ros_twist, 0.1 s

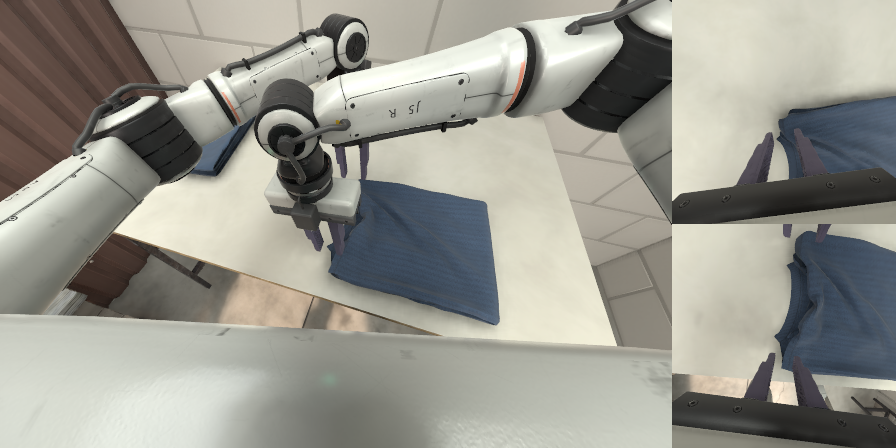R 340 27 76, -3 -13 -99, -22 -97 14, 33. L 545 -19 74, -4 -13 -99, -21 -97 14, 38. Base. Head 3 57. Camera 139 4 468, 54 3 -84, 5 -100 0

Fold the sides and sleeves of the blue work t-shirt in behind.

right_twist: {linear: {x: -0.032, y: -0.136, z: -0.001}, angular: {x: 0.28, y: -0.07, z: 0.05}}
right_gripper: {position: 0.042}
left_twist: {linear: {x: -0.040, y: -0.127, z: -0.012}, angular: {x: 0.22, y: -0.06, z: -0.01}}
left_gripper: {position: 0.041}
cmd_vel: {linear: {x: 0.000, y: 0.000}, angular: {z: 0.00}}
head: {pan: 0.00, tilt: 0.00}
